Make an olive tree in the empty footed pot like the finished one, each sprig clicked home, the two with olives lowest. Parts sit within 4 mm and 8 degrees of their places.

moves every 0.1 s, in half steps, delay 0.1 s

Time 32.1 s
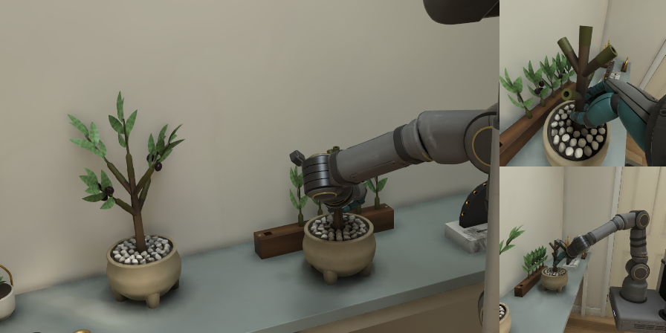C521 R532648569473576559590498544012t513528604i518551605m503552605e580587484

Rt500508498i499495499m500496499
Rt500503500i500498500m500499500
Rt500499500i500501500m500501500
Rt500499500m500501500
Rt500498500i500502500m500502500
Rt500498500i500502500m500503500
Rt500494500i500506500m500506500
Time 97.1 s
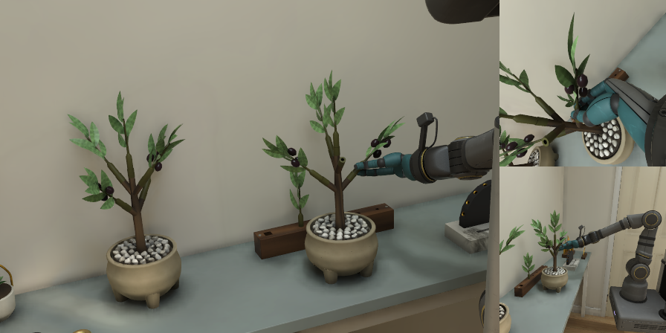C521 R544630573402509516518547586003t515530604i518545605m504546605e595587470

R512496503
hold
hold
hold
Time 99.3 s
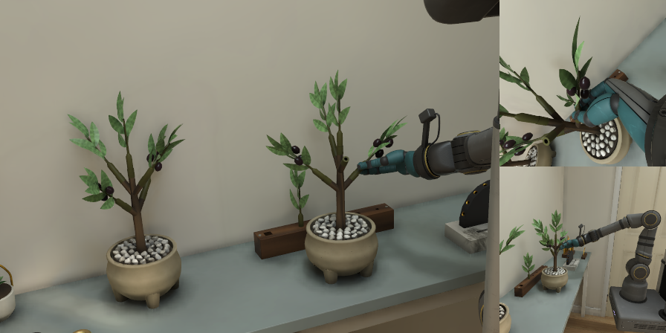C521 R545630573402511513517547587005t512530604i516546605m504547605e595587471

Rt500499500i500501500m500502500
R500500502t500499500i500502500m500503500
Rt500495499i500507499m500506499
Rt500492499i500510499m500508499
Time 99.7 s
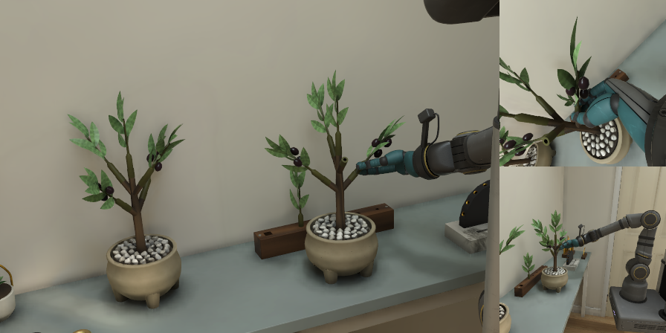C521 R545630573401512512516546587009t512527605i518548606m504549606e595587471

Rt500495500i500508500m500506500
Ri500504500
hold
hold
R523498499
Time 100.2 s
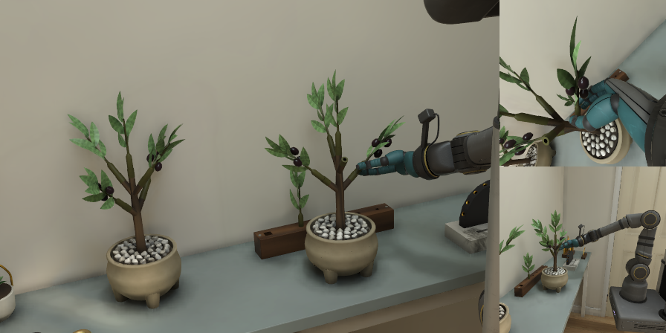C521 R545630573401511512516546587023t512521604i518557605m504557605e595587471

R546498498500498500500
R558506504502496498500
R556518514507490497500
R547536531511484494500
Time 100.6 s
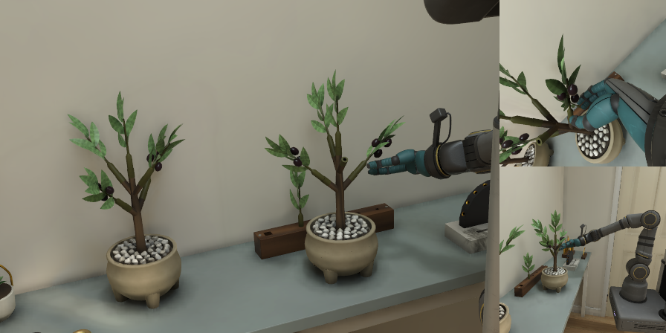C521 R551630573401512511515546588023t512521604i518557605m504557605e595587470

R537552545516476493500
R525568563523470489500
R514580575527466487500
R496586585530466484500
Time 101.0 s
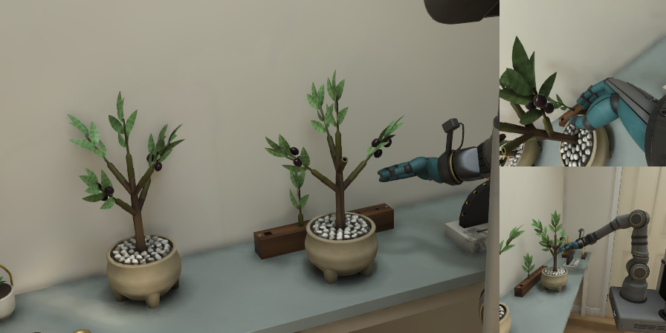C521 R556638580401516500506537593023t512521604i518557605m504557605e590587484

R478586591532466482500e447562652
R459584593532468482500
R446578591533470481500
R434566580533470481500
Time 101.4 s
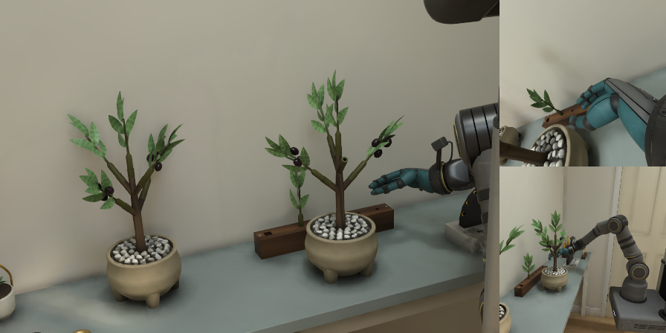C521 R553651593405526485491521597023t512521604i518557605m504557605e582595508

R424548565531472478500
R415526545529472478500
R408508529525474477500
R407502513523476480500
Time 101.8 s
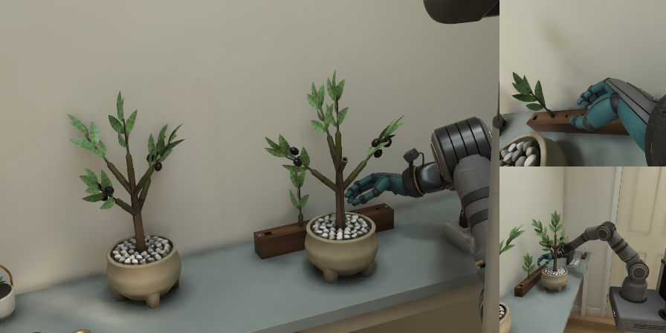C521 R542659603412540476477507597023t512521604i518557605m504557605e577605520

R407504502518480483500
R420512493513488488500
R435516490
R457516491503496497500
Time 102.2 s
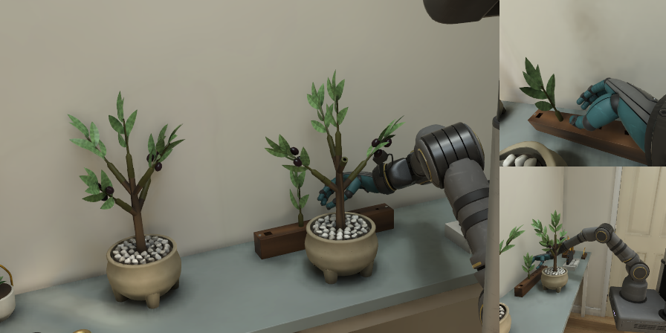C521 R528661603418550471467500594023t512521604i518557605m504557605e573607522

hold
hold
R498500500
hold
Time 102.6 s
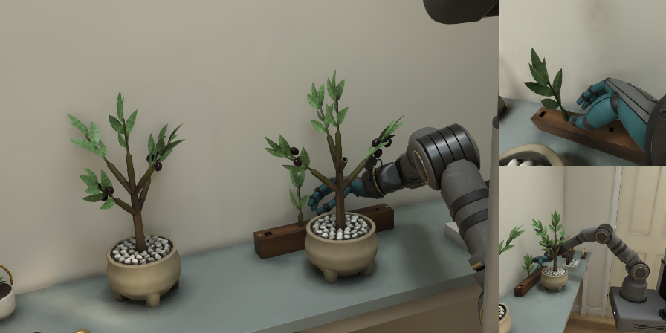C521 R524662602419551471466500594023t512521604i518557605m504557605e571608521

hold
R489506496t500502500
R475514491t501506499i500498500m500499500
R466520488t500502500i500499500m499498500e481504494
R464522488t500502500m499499500
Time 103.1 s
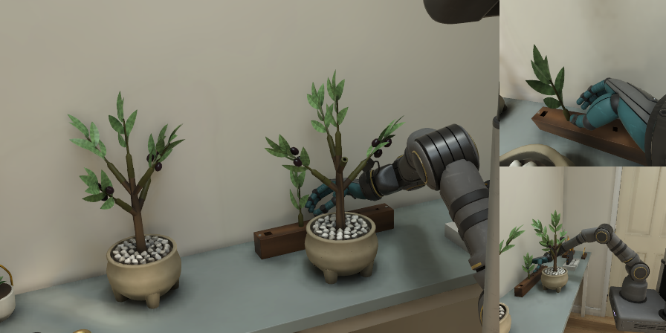C521 R522663601419551471466500594020t513524604i518556605m504556605e570608521

R466520488t500505499i500497499m500498499
R472518490t500501500i499500500m500499500
R479512491t500498500i500500501
Rm500500501
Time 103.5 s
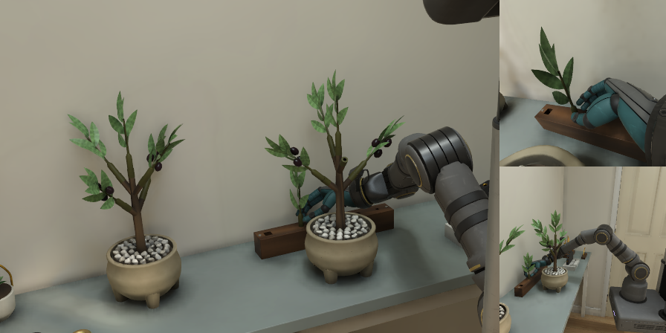C521 R517667600419551471466500594016t513527604i517555605m503555605e568608520

hold
Rt500501501i500497500m500498501
Rt500504500i500494499m500496500
Ri500493500m500495500
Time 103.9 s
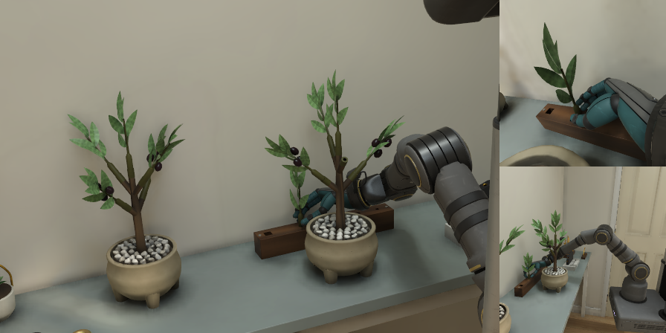C521 R516667599419551471466500594017t513525605i518554606m504553605e567608520

Rt500505500m500495500
Rt500504500i500495500m500495500
Rt500500501i500493500m500495500
Rt500499500i500498500
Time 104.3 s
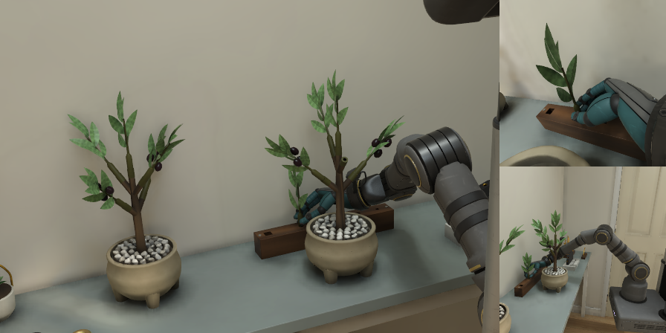C521 R516667599419551471466500594008t513528605i518548606m504549606e567608520

Rt500506498i500497498m500499499
Rt501510497i499496497m500499499
Rt501510497
Rt501510498i499495498m500497499
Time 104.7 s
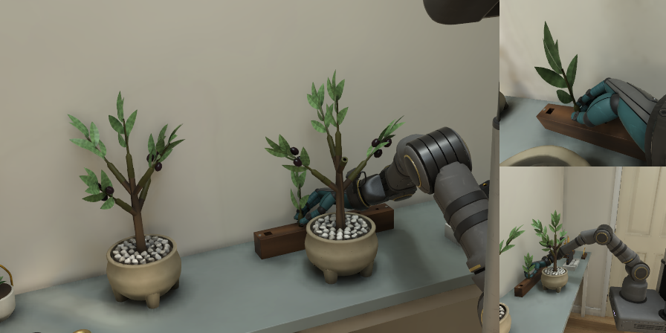C521 R516667599419551471466500594006t513529605i518547606m504548605e567608520

hold
Rt500508498i500493498
hold
hold
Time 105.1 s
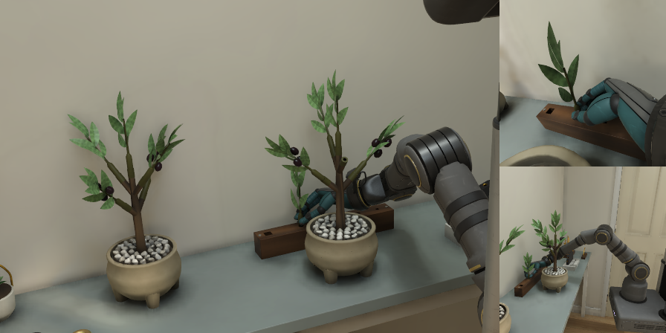C521 R516667599419551471466500594005t513530605i518547606m504548606e567608520

R502490500
R502478500
R500470500t501507498i499495499
R500466500t501506498i500496499
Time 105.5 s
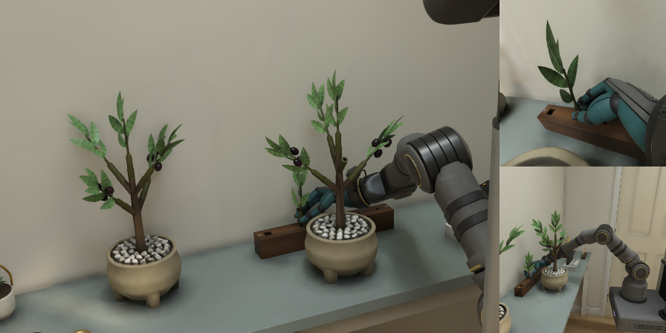C521 R516665599419551471466500594005t512530605i518546606m504548606e567608520

R500476500
hold
hold
hold
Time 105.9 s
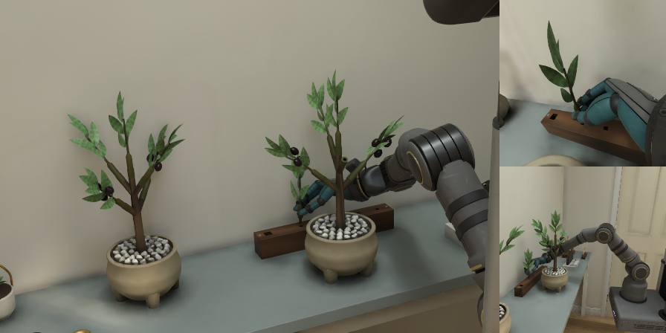C521 R516662599419551471466500594005t513529605i518546606m504548606e568606519

hold
R508494500502502502500
R518490500501502504500
R540496496502506511500
R563506493502508517500
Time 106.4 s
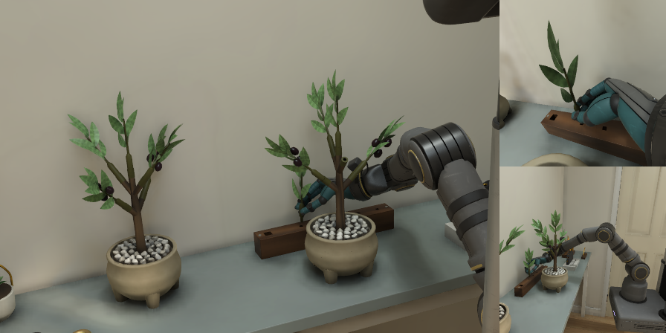C521 R517661599418550472467499594005t513529605i518546606m504548606e568606518

R595520488505510526500
R619526481507512532500
R634520468514512532500
R637504454520512529500t501507498i499495498e547490502
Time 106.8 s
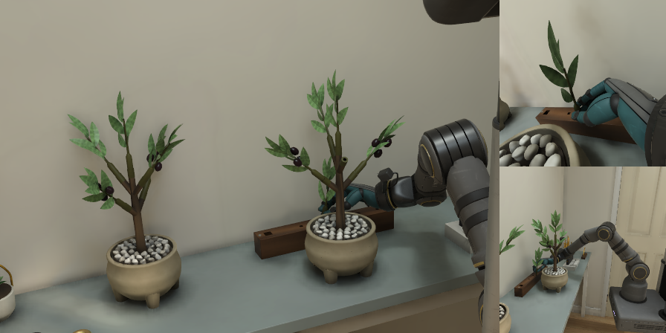C521 R531663597411540477472493596005t513529605i518546606m504548606e573605519

R630478436527510518500t501508498e543472479
R622456420532508511500t501509498e542458458
R612438410536504504500t501508498
R603428404537504498500i499494498
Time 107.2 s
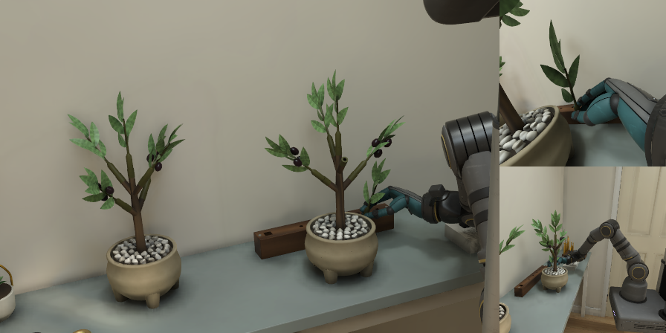C521 R551660588406533488480476595005t513530605i518547606m504548606e580601517

R587418402540502496500
R571410401540502496500
R541400405538502496500
R511394412536500495500
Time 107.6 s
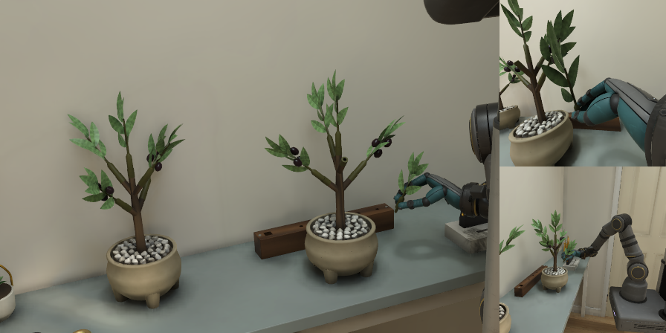C521 R565648573407536498482457588005t513530605i517547606m504548606e587593504

R474388423532500495500
R443386432529498496500
R418388443525498497500
R404392453523498499500
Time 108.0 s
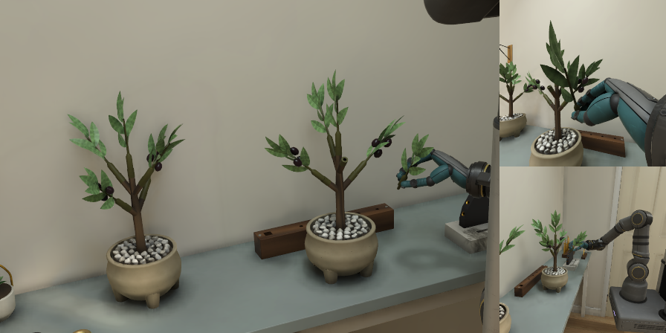C521 R561631561408538505481443580005t513530605i517547606m504548606e592587481

R402400460519498498500t501507498i500495498
R409410466517500498500t501506498i500496498
R423430477513500499500t501507498i500495498
R437452488510500500500t501506498i500496499
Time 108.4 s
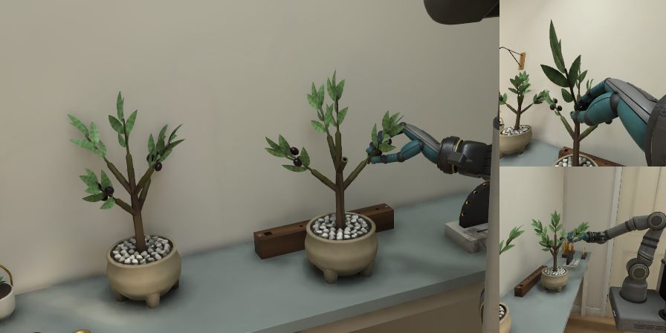C521 R546616555408539508479435573005t513529605i518547606m504548606e597588463

R454484504
R468506518504500501500
R482514519
hold
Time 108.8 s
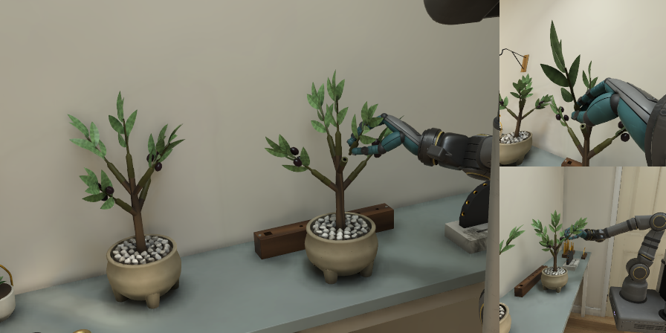C521 R539613555408539510479433571006t513529605i518547606m504548606e598589461

hold
R500502502
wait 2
R499502506501502496500
R498504508499504494500
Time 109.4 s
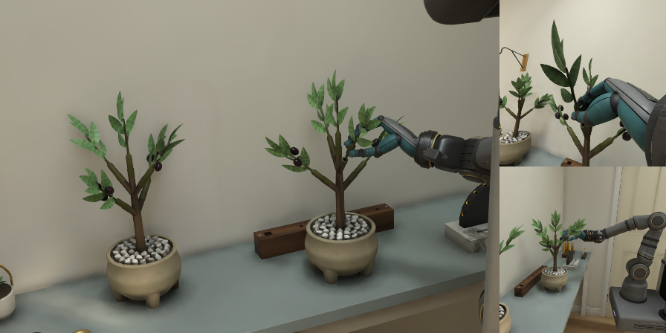C521 R538614556408538510479433571006t513529605i518547606m504548606e597588463

R496506511500506492500
R496506511498506491500
R496508511
R495512513499504496500
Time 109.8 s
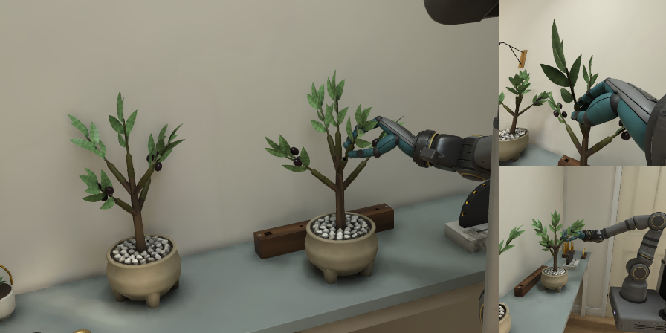C521 R538615557410542512479433571006t513529605i518547606m504548606e597588463

R495514513
R497516514
R497512512
hold
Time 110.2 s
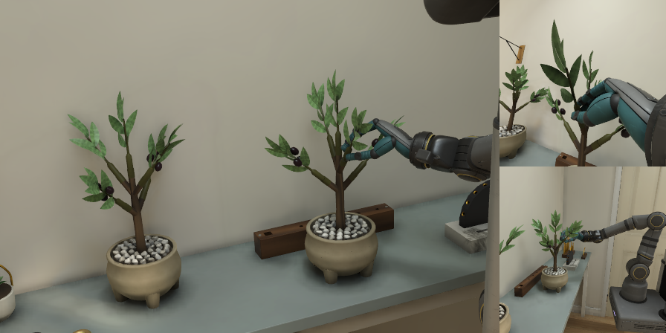C521 R537617559411544513478434572006t513529605i518547606m504548606e597588464

hold
hold
hold
R499506506t501512496i499492497m500496498
R497510512t502519493i499488495m500494497
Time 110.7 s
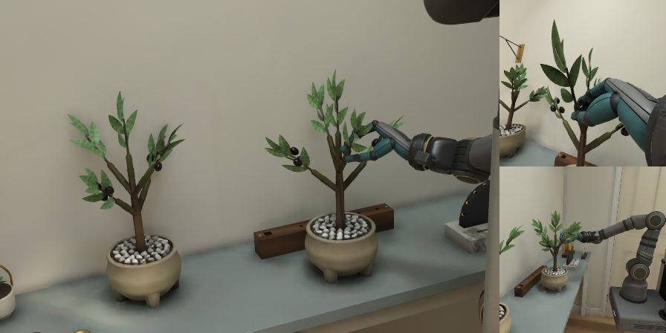C521 R537617560411543513479434572006t513529605i518547606m504548606e596588465

R497516516t502522491i499485493m500493497
R496518518t502522491
Rm500493497
R497512512t501524490i495485493m500491496
